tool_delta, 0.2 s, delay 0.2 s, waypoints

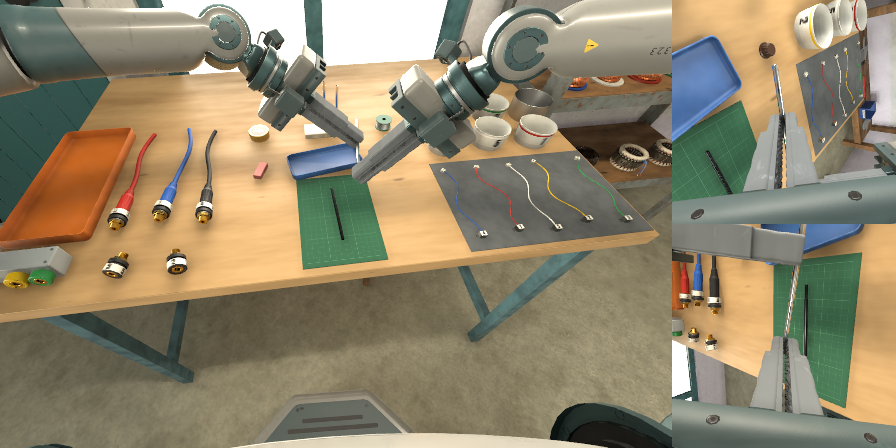R 44 344 372, -65 76 0, 76 65 -3, 4. L 34 345 471, 76 64 0, 64 -76 -1, 5. Camera 453, 0 79 61, 100 0 0

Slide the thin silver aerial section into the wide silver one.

R531501499500501501496 L497500500500499501495
